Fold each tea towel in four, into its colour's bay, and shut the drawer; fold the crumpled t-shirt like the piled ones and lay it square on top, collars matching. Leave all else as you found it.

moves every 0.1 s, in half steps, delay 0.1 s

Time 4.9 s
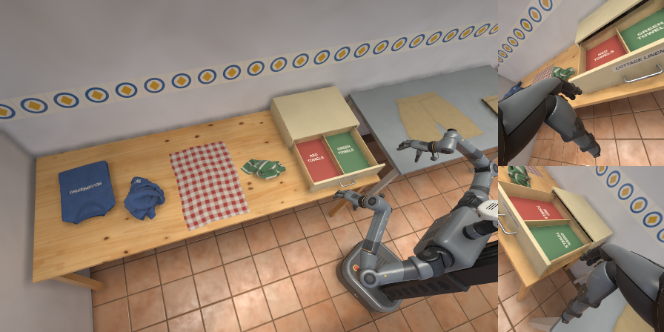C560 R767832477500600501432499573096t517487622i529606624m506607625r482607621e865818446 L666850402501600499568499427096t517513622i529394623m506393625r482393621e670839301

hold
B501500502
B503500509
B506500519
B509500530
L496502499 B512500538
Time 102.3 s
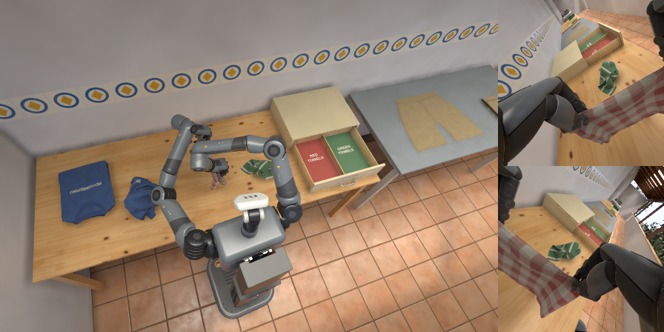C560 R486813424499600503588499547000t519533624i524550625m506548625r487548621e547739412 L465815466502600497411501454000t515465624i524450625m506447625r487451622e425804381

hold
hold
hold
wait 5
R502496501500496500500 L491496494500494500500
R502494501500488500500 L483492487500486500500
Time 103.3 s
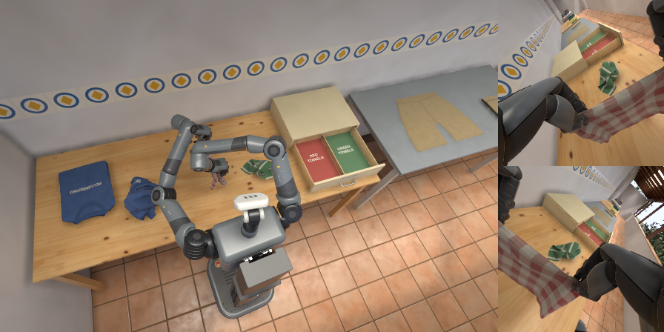C560 R486813424499600503588499547000t519533624i524550625m506548625r487548621e547739412 L465815466502600497411501454000t515465624i524450625m506447625r487451622e425804381

R502490501500480500500 L472490480500480500500
R502488501500476500500 L467488477500476500500
R502488501500474500500 L464486474500474500500
R501488502500474500500 L464488472499474502500
R501488502499472502500 L466490472498474501500t507462481
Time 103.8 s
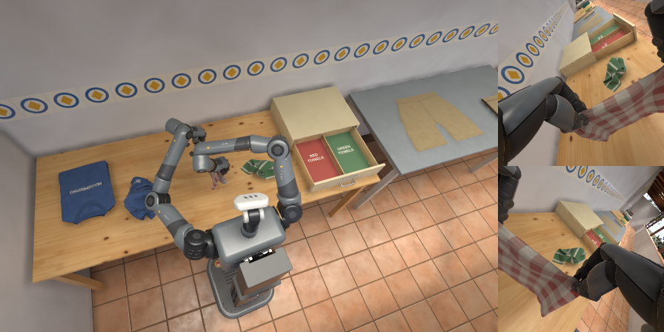C560 R487811424499600503579499562000t519533624i524550625m506548625r487548621e550737412 L458812461503600498422501438000t515465624i524450625m506447625r487451622e418806374

R499488502499472502500 L466488472498472499500
R499490504500474500500 L466488470500472500500
R499490504500474500500 L467490468500474500500
R495490503500474500500 L467490468500474500500
R493492502500474500500 L469490467500474500500
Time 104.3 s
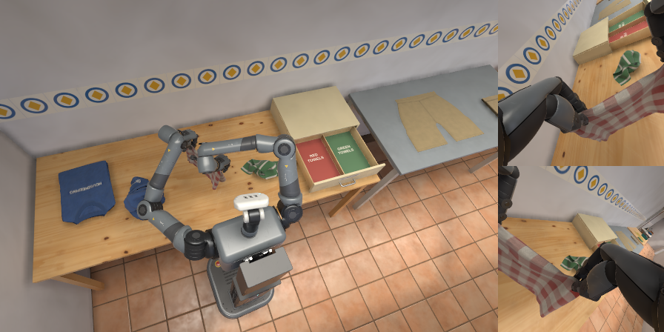C560 R487808425497600502561500580000t519533624i524550625m506548625r487548621e556735412 L449809453503600498440500420000t515464624i524450625m506447625r487451622e411808364

R491492504500474500500e516494496 L470490465500474500500
R491492504500472500500 L470492463498474499500
R487490503500472500500 L469492463498472499500
R485492502498474499500 L470492463500474500500
R487494503500478500500 L477494469500478500500
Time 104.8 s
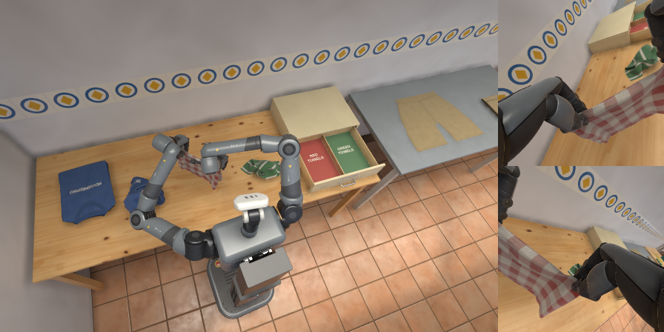C560 R484806426497600502539499592000t519533624i524550625m506548625r487548621e560735412 L440807444503600498462500408000t515464624i524450625m506447625r487451622e405809353

R491496502499484502500 L483496477499484502500
L491496487499492502500
R500500500500498500500
R500500500
hold
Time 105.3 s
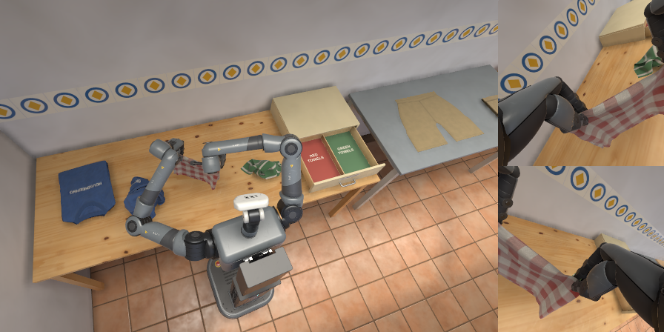C560 R482805426497600501527500596000t519533624i524550625m506548625r487548621e562735413 L436806439503600499473500404000t515464624i524450625m506447625r487451622e402809348

hold
B500500497
B499500491
B499500482
L502500501500498500500 B499500473
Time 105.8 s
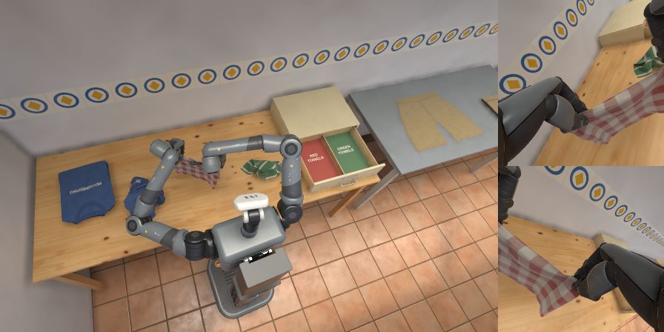C560 R483805427497600501528500596000t519533624i524550625m506548625r487548621e562735412 L437806440503600499472500404000t515464624i524450625m506447625r487451622e402809349

L504500501 B498500466
R503500503 L504500501500500500500 B497500460
B497500454
R502498499 L502498499 B497500448
L502500501 B497500443
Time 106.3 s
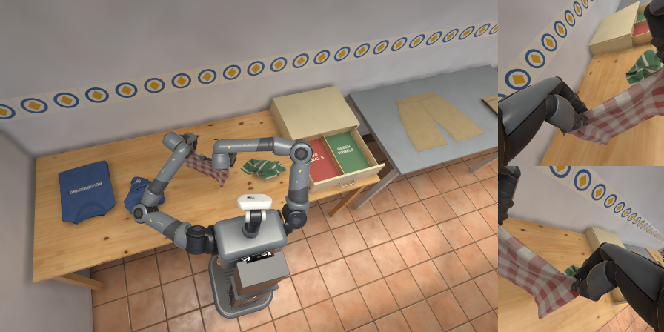C560 R497805431497600502540500592000t519533624i524550625m506548625r487548621e574735406 L454806449503600499461500408000t515464624i524450625m506447625r487451622e407809364

B496500438
B496500432
R502500499 L502498499 B496500427
L502498499 B496500423
B495500421
